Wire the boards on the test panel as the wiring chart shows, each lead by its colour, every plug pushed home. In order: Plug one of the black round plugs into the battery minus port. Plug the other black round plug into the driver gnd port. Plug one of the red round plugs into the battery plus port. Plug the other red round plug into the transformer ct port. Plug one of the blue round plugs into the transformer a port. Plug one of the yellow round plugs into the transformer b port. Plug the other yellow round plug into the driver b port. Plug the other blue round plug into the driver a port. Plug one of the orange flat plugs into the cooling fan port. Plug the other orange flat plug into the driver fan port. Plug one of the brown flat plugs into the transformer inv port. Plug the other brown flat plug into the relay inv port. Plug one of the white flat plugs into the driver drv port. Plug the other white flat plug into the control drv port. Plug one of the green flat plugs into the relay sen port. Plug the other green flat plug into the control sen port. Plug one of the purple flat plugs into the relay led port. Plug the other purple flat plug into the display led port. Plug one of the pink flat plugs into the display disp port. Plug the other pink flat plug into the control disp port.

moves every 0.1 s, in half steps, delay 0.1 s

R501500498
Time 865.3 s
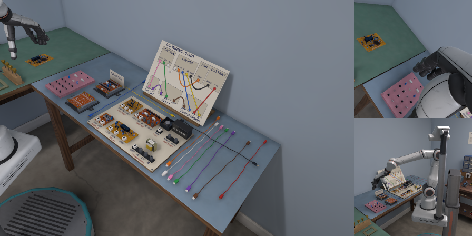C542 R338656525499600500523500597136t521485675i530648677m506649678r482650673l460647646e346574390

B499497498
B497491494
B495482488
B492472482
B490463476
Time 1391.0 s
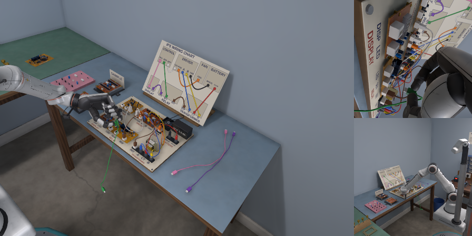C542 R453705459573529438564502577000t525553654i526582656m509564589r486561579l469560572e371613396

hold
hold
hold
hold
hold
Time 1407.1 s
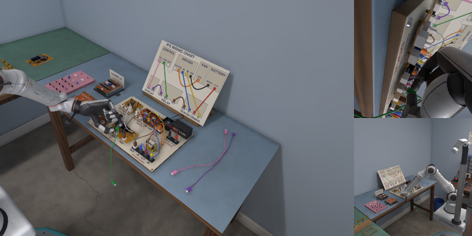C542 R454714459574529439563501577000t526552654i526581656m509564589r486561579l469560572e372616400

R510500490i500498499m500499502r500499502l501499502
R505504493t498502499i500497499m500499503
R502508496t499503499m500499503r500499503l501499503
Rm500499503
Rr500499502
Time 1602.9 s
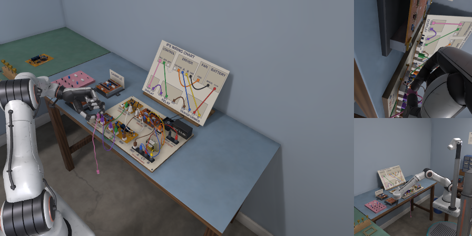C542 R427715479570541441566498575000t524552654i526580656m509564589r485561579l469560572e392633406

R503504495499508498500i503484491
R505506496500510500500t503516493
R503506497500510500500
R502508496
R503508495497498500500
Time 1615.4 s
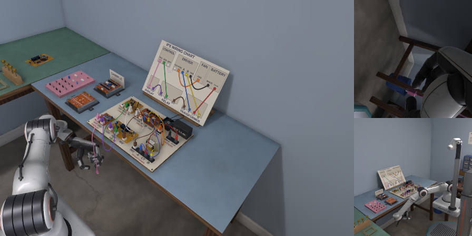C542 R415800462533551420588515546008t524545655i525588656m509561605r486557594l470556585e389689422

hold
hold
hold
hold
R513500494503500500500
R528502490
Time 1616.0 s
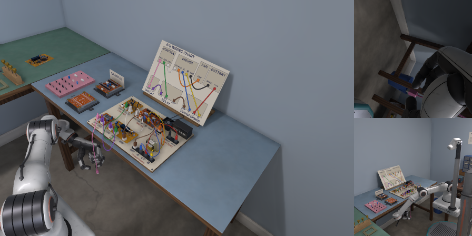C542 R415800462532551420588516545008t524545655i525588656m509561605r486557594l470556585e390690422

R530502486503500500500
R525502483503500500500
R516498479
R512498477
R507496487
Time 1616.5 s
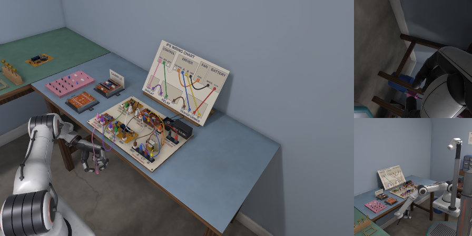C542 R422801459531552421588515545008t524545655i525588656m509561605r486557594l470556585e393683423

R502498493
hold
hold
hold
hold
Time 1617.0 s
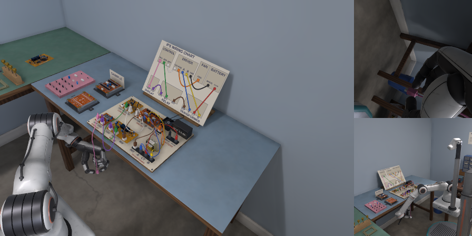C542 R422801457531553421588515545008t524545655i525588656m509561605r486557594l470556585e393681423

R500498500
R501498502
hold
hold
hold
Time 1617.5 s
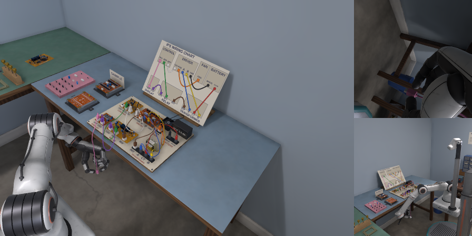C542 R422801457531552421588515545008t524545655i525588656m509561605r486557594l470556585e393682423

Rt500505500i500495500
R499498498
hold
Rt500503500i501495500
Ri501495500
Rt500498500i500499500
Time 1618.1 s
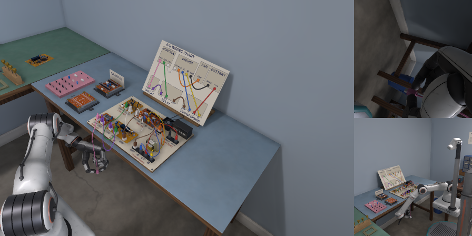C542 R422801457531552421588515545001t524550655i525584657m509561605r486557594l470556585e393682423

Rt500503497i500497497m500500498r500501498l501500499
Rt501508495i501492495m500500495r500500496l501500496
Rt502512494i502489494r500500496
Rm500500495r500500496l501501496
Rt502512495i502490496m500500495r500500496l501501496
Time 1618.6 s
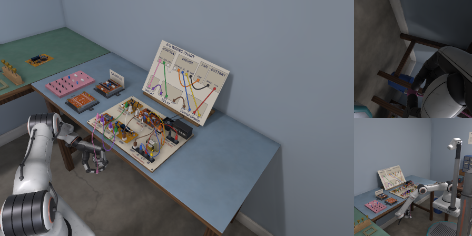C542 R422801457531552421588515545000t524551653i526580655m509562601r486557591l470556581e393682423

Rr500500496
Rm500500496r500501496l500501497
Rt502512495m500500496r499501496l500501497
hold
Rm500501496r499501496l500501497
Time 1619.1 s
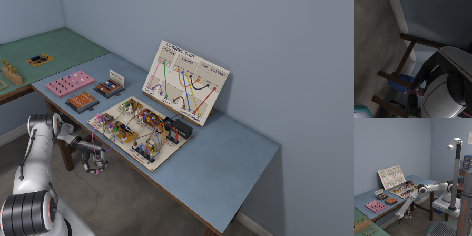C542 R422801457531552421588515545000t524551654i526580655m509562594r486557584l470558576e393682423

hold
hold
R490488490502486493500t503512494m500502498r500502499l500501499
R479478481503472485500
R473470476505468481500
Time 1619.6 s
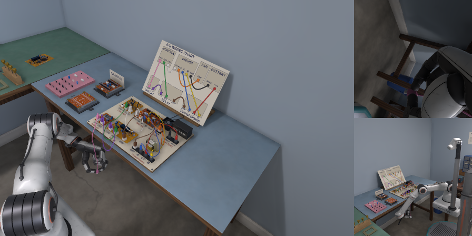C542 R422800457535552422587514548000t524552654i526580656m509563590r486558581l469559573e392680422

R477470478505468481500r500502499
R477464478502468480500
R478456479502470483500
R475432476500474487500
R477410475495480491500
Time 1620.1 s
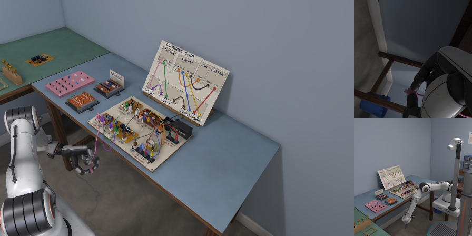C542 R417791452565546439569498572000t524551654i526580656m509564589r486561580l469560573e378669416

R480398478495482494500
R484394480495482494500
R485394481495482494500
R486394483494482492500
R489394486494482492500
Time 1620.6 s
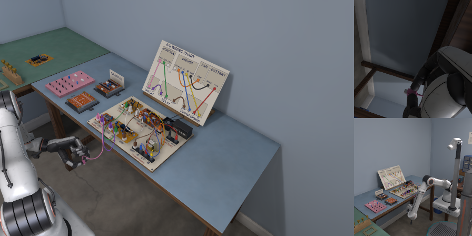C542 R412764447578541453553496585000t524551654i526580656m509564589r486561580l469560573e373644405

R491394489495484494500
R495390494497490497500
R497390497500498500500
R501390502501502502500
R502390506503502503500
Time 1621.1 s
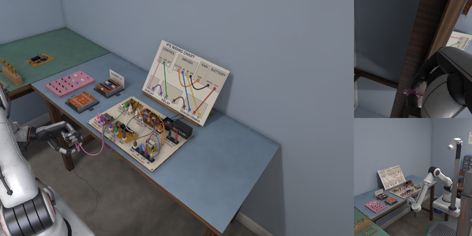C542 R410735445585538463542497591000t524551654i526580656m509564589r486561580l469560573e378622390

R507392512501502504500
R512392518501504504500
R522400531502506506500
R532404546505510509500
R542414558506512511500
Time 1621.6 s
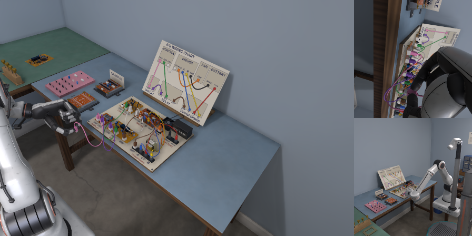C542 R412707450582544462543497590000t524551654i526580656m509564589r486561580l469560573e390608377

R549424566507514512500
R552432571509514511500t503513494
R554438572509512511500
R557448577508510509500
R560460577506506508500
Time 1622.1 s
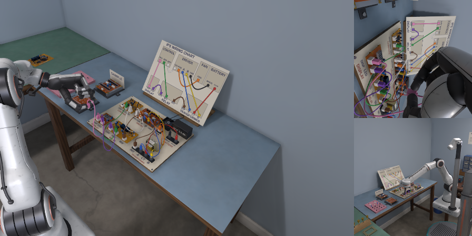C542 R425687468570556455555497583000t524552654i526580656m509564589r486561580l469560573e399606379

R563474580505502506500
R562486583505498503500
R564506585504498502500
R560526580504498502500
R552552571504498502500
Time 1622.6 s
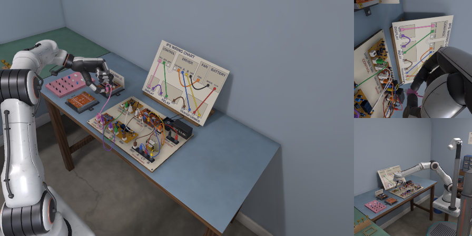C542 R441681490565561455559498581000t524552654i526580656m509564589r486561580l469560573e404614392

R546570563507496502500
R534580552
R525584544504498502500
R511576530
R503566516
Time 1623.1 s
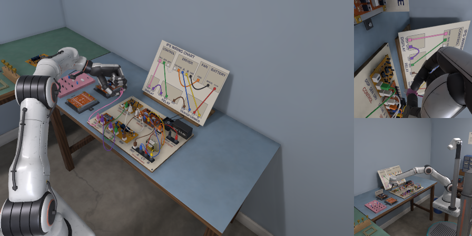C542 R452699507563564456559498581000t524552654i526580656m509564589r486561580l469560573e407629407

R498550507
R498538501t504513494
R499518498
hold
R500498497
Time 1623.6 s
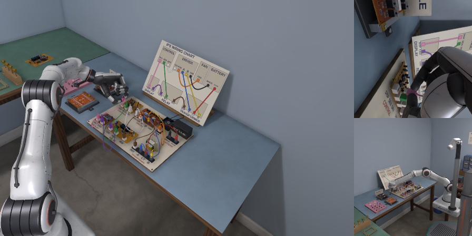C542 R453712510564564457558497581000t525552654i526580656m509564589r486561580l469560573e407634411

hold
hold
hold
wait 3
R499500498496496495500
R499504498490494490500
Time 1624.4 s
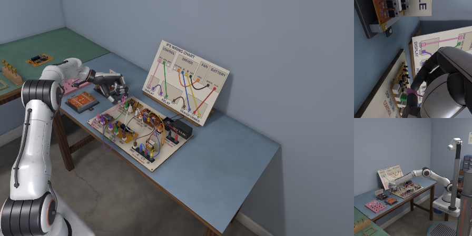C542 R453712510564564457558497582000t526552654i526580656m509564589r486561580l469560573e407634411

R497508500487494487500
R497508500487494487500
R499506498490494490500
R499504498492496493500
R499504498
